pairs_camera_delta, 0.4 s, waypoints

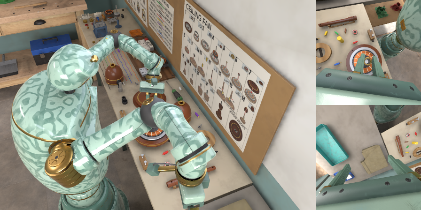R 73 247 706, 0 72 70, -13 -69 71, 110. L -32 12 1281, -7 98 18, -99 -9 12, 21. Base. Camera 1103, -1 -72 -70

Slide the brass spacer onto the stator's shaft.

R: position x=+0 y=+0 z=+0 | L: position x=+2 y=+7 z=+8 rotation rx=+0.0 ry=-0.3 rz=+0.4 grip=-21 | base forward=+0 left=+0 turn_left=+0.0
